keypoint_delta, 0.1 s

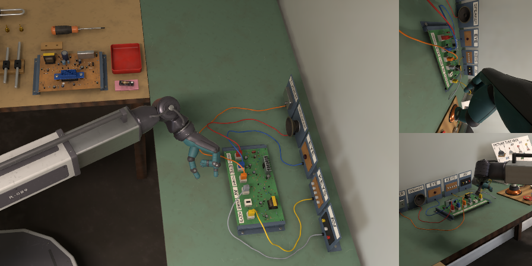R 111 1241 650, 10 68 -73, 99 2 15, 21, tips 15 20 122, 15 75 123, 6 37 87, -9 32 78, -19 33 70. Base. Camera 1396, 6 84 54, 100 -7 0

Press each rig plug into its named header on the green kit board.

done
